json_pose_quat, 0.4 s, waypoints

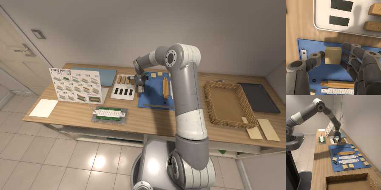R 619 296 95, 3 0 -100, 99 16 3, 46, tips 0 -36 176, 30 33 178, 0 33 178, -30 33 178. Base. Head 10 55. Camera 11 169 873, 57 10 -82, 17 -99 0
{"arm": {"position": [0.619, 0.296, 0.095], "rotation": [0.011, 0.650, 0.760, 0.013], "gripper": 0.046, "thumb": [0.000, -0.036, 0.176], "index": [0.030, 0.033, 0.178], "middle": [0.000, 0.033, 0.178], "ring": [-0.030, 0.033, 0.178]}, "base": [0.000, 0.000, 0.000], "head": [0.173, 0.958]}

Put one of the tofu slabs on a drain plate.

{"arm": {"position": [0.544, 0.362, 0.108], "rotation": [0.008, 0.628, 0.778, 0.011], "gripper": 0.031, "thumb": [0.000, -0.033, 0.175], "middle": [0.000, 0.031, 0.178], "ring": [-0.030, 0.032, 0.178]}, "base": [0.000, 0.000, 0.001], "head": [0.168, 0.958]}
